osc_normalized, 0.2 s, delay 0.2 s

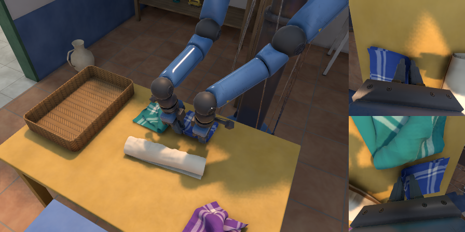R 488 -196 26, -18 24 -95, -98 -1 19, 19. L 486 -92 26, -19 0 -98, 98 1 -19, 14. Base. Camera 1102 100 810, -61 -32 -72, -48 88 2

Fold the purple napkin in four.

[0.013, 0.000, 0.011, 0.000, 0.000, 0.000, 0.61, 0.008, 0.002, 0.007, 0.000, 0.000, 0.000, 0.60, 0.000, 0.000, 0.000]
